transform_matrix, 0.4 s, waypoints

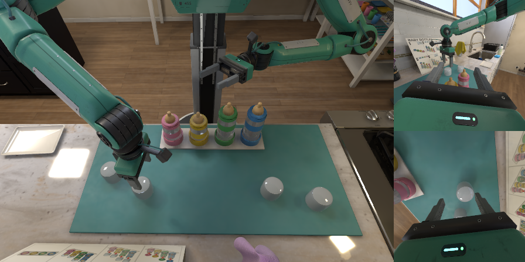R 632 -198 111, 0 0 -100, 99 -15 0, 76. L 382 0 230, 60 -80 4, -79 -60 -14, 75. Base. Camera 905 -28 668, -60 -3 -80, -2 100 -2
right matrix: 0.150 0.989 -0.004 0.632 0.989 -0.150 -0.004 -0.198 -0.004 -0.004 -1.000 0.111; gripper: 0.076
left matrix: -0.130 -0.790 0.600 0.382 -0.052 -0.598 -0.800 0.000 0.990 -0.135 0.036 0.230; gripper: 0.075
base: 0.000 0.000 0.000

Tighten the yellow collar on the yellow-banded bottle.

right matrix: 0.212 0.977 -0.004 0.535 0.977 -0.212 0.000 -0.111 -0.001 -0.004 -1.000 0.163; gripper: 0.073
left matrix: 0.073 -0.505 0.860 0.366 -0.056 -0.863 -0.502 -0.036 0.996 -0.011 -0.091 0.155
